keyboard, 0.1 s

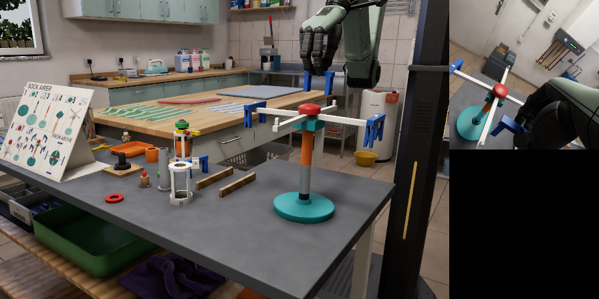R 247 64 954, -5 100 -2, -79 -5 -61, 9, tips 19 42 148, 31 70 150, 8 71 150, -13 52 67. Base. Camera 402, 0 28 96, 100 0 0

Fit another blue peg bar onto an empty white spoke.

> d10 f13 s4 q4 x9
